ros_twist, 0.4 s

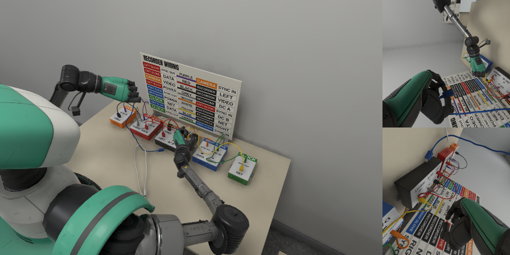R 597 -48 157, 97 -13 -18, 13 99 0, 0, tips 18 36 106, 19 58 107, 6 44 74, -10 40 66, -21 39 60. L 443 96 426, 81 2 -59, -2 100 1, 5, tips 19 -32 107, 19 -59 108, 7 -45 63, -11 -43 56, -22 -42 51. Base. Camera -26 -421 917, 61 36 -70, 50 -87 -1

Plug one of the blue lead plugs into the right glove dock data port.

right_twist: {linear: {x: 0.000, y: 0.000, z: 0.000}, angular: {x: 0.00, y: 0.00, z: 0.00}}
right_gripper: {position: 0.000}
right_thumb: {thumb_x: 0.000, thumb_y: 0.000, thumb_z: 0.000}
right_index: {index_x: 0.000, index_y: 0.000, index_z: 0.000}
right_middle: {middle_x: 0.000, middle_y: 0.000, middle_z: 0.000}
right_ring: {ring_x: 0.000, ring_y: 0.000, ring_z: 0.000}
right_little: {little_x: 0.000, little_y: 0.000, little_z: 0.000}
left_twist: {linear: {x: -0.002, y: -0.002, z: 0.129}, angular: {x: -0.01, y: -0.04, z: -0.03}}
left_gripper: {position: 0.000}
left_thumb: {thumb_x: -0.001, thumb_y: 0.018, thumb_z: 0.011}
left_index: {index_x: -0.003, index_y: -0.017, index_z: 0.011}
left_middle: {middle_x: 0.000, middle_y: 0.000, middle_z: 0.000}
left_ring: {ring_x: -0.001, ring_y: -0.003, ring_z: -0.003}
left_little: {little_x: -0.002, little_y: -0.001, little_z: -0.002}
cmd_vel: {linear: {x: 0.000, y: 0.000}, angular: {z: 0.000}}
